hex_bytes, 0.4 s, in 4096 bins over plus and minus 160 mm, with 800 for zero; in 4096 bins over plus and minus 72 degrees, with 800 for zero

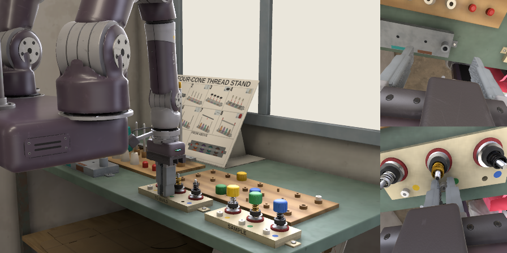R -61 355 1148, -1 100 -1, 65 0 -76, 13. L -232 195 1446, 0 100 0, 64 0 -76, 94. Base. Camera 385, 0 17 99, 100 1 0

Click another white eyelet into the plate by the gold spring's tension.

7FF8017E6800800800E09800800800800800800000800800800
